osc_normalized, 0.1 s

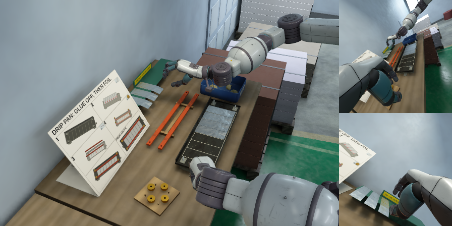R 928 -31 137, 70 0 -71, 71 1 70, 35, tips 21 30 153, 30 86 155, 6 86 155. L 583 517 163, 10 -14 -98, -57 81 -17, 34, tips 21 -31 153, 30 -85 155, 6 -85 154. Base. Camera 425 1113 962, 31 -71 -64, -92 -40 0

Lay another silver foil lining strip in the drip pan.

[0.029, -0.002, -0.047, 0.000, 0.000, 0.000, 0.40, 0.000, 0.000, 0.000, 0.000, 0.000, 0.000, 0.000, 0.000, 0.000, 0.000, 0.000, 0.000, 0.000, 0.000, 0.000, 0.43, 0.000, 0.000, 0.000, 0.000, 0.000, 0.000, 0.000, 0.000, 0.000, 0.000, 0.000, 0.000]
